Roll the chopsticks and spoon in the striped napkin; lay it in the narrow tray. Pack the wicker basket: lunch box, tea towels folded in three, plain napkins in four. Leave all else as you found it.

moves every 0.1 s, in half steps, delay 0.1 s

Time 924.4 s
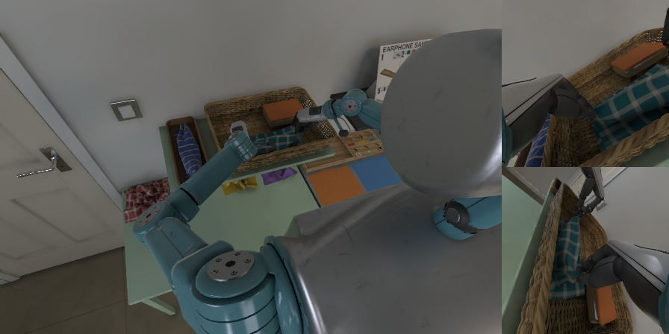C555 R556670414492597523402488517000t515543624i524556627m504546624e639627356 L504670397516594530532524408000t515462627i517450625m504455625e461633300

R495536538 L477534537e512494518
R497534536 L477532535e514496518
R499530532 L481528530
R499526528 L481524526
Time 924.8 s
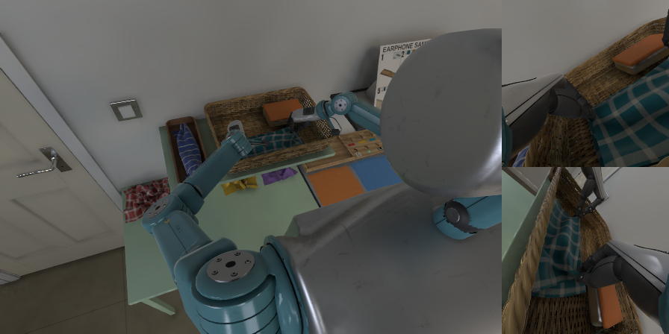C555 R553677421492597523402488517000t515543624i524556627m504546624e631628358 L501677405516594530532524408000t515462627i517450625m504455625e465632305

R501520522 L482518520
R502516516 L484514514
R506510510
hold
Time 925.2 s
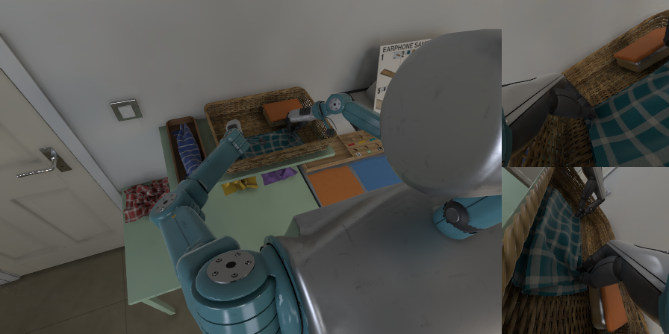C555 R552681426492597523402488517000t515543624i524556627m504546624e626628359 L500681410516594530532524408000t515462627i517450625m504455625e468632307

hold
hold
hold
R508504508496488492500 L488504500498498500500
R508504514494474488500 L486504502496498500500
